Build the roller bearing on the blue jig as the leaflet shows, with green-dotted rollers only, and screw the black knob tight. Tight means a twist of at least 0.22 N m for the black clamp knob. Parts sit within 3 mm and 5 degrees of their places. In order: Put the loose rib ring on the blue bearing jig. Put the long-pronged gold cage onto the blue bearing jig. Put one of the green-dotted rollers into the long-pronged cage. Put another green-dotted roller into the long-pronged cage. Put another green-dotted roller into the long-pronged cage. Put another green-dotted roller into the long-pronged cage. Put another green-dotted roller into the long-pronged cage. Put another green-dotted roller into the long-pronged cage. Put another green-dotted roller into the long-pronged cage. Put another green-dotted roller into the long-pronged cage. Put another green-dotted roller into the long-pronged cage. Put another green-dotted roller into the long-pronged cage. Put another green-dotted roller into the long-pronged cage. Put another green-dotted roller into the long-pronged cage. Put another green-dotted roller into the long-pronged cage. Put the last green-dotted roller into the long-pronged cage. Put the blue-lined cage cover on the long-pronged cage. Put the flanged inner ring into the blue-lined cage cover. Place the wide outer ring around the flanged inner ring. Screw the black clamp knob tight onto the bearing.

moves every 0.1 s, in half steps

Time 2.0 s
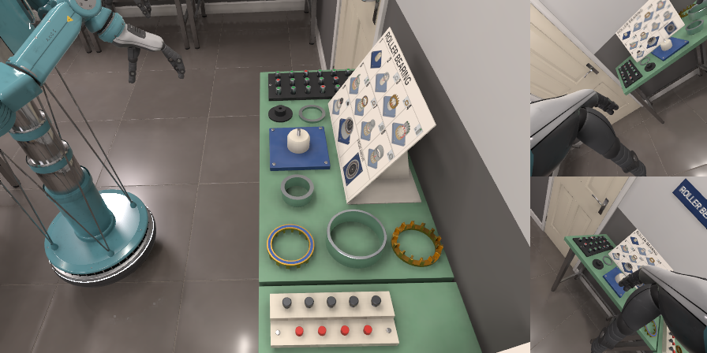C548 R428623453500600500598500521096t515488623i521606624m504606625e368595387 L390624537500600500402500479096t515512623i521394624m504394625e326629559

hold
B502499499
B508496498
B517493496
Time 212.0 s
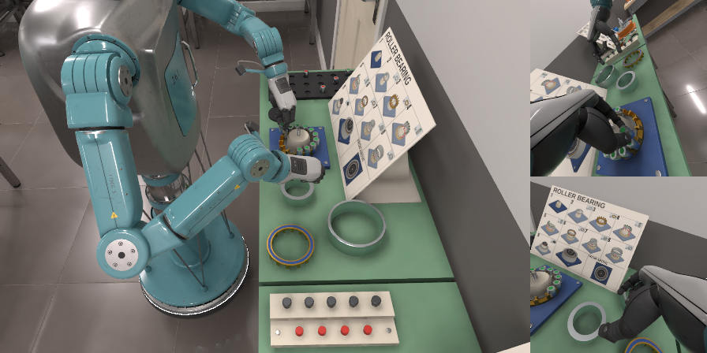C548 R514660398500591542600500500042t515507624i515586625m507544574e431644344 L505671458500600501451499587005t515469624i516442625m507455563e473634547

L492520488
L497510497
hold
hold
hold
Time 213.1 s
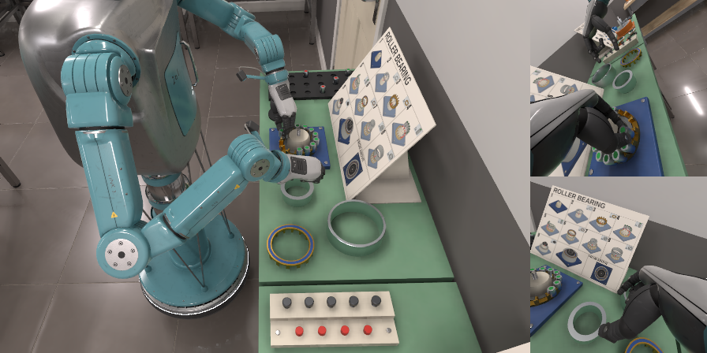C548 R514660398500591542600500500042t515507624i515586625m507544574e430644344 L505674456497600500452499587005t515469624i516442625m507455563e472636545

L500522500
L500522500
L500516500
hold
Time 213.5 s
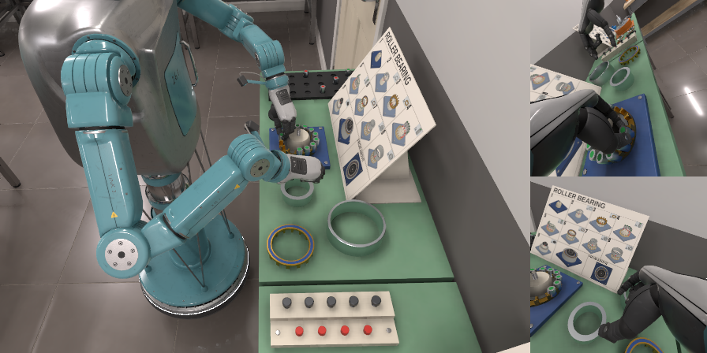C548 R514660398500591542600500500042t515507624i515586625m507544574e430644344 L505678456497600500451499587005t515469624i516442625m507455563e471638545

hold
Lt503481494i503518493
Lt501493498i501506498
Lt500501500i500499500
Lt500501500i500499500
Lt500501500i500499500
Lt500502500i500498500
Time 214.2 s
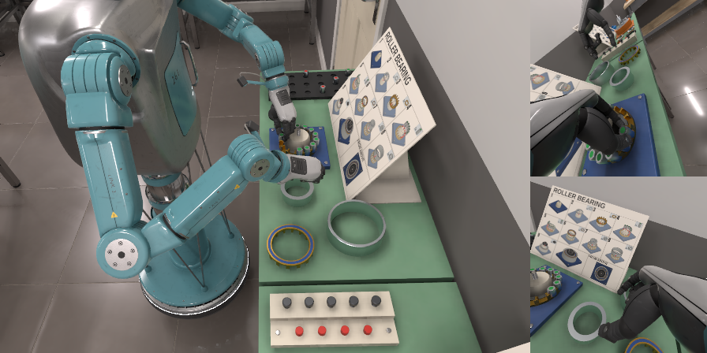C548 R514660398500591542600500500042t515507624i515586625m507544574e430644344 L505679456497600500451499587009t515472624i516440625m507455563e471638545

Lt500504500i499494500m500500502
Lt500504500i499493500m500500504
Lt500501500m500501504
Lt500499500i499494500m500503505
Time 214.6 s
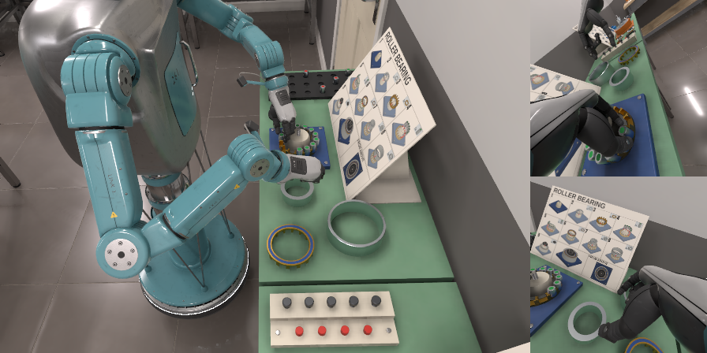C548 R514660398500591542600499500042t515507624i515586625m507544574e430644344 L505679456497600500452499587014t515475624i515435625m507456567e471638545

L503496500m500501505
L503480500i500496500m500500503
L503460500m500500502
L503442500m499500502e523474501
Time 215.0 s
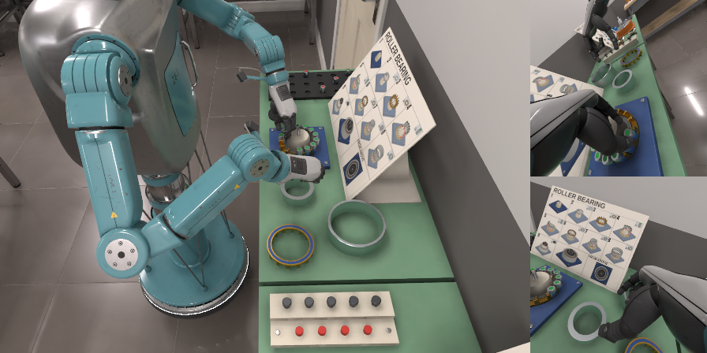C548 R514660398500591542600500500042t515507624i515586625m507544574e430644344 L505673456497600500451499587015t515474624i515431625m507457571e472637546

L500430500i500500501m499500502
L500412500i500502500m500500502
L505402506t500503500i500499500m500499502
L523406523
